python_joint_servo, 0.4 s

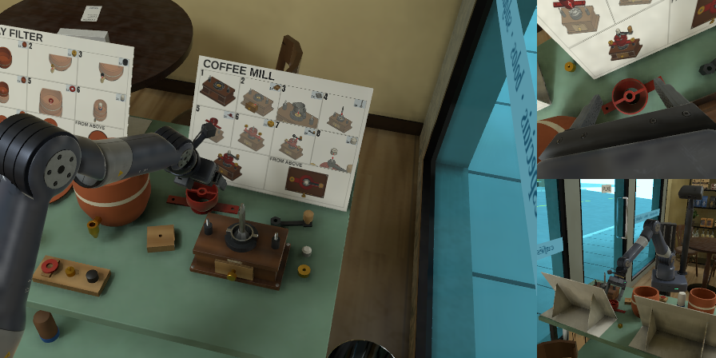R joints 35 45 75 9 28 166, 585 -347 92, 47 -24 -85, -46 -89 0, 95. Torso joints 426. Base. Camera -310 -381 995, 70 -9 -71, -9 -100 4
arm.servo_j([0.610, 0.790, 1.312, 0.157, 0.495, 2.892])
arm.gripper.move(0.095)
torso.move(0.426)
base.move(0.000, 0.000, 0.000)

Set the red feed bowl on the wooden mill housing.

arm.servo_j([0.609, 0.840, 1.331, 0.178, 0.428, 2.869])
